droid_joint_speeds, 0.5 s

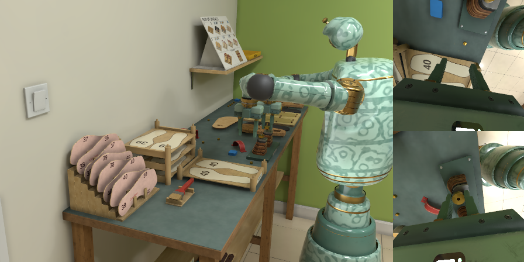R joints 80 35 -78 118 121 -122 -145, 401 -119 106, 0 0 -100, -100 3 0, 26. L joints 108 37 -103 113 125 -97 14, 430 138 143, 0 0 -100, -100 1 0, 52. Torso joints 333. Base. Camera 41 1692 645, 35 -89 -30, -93 -38 2

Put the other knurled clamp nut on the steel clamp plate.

[0.10, 0.01, -0.14, -0.02, -0.05, 0.15, 0.73, 0.99, 0.00, 0.00, 0.00, 0.00, 0.00, 0.00, 0.00, 0.53, 0.000, 0.000, 0.000, 0.000]
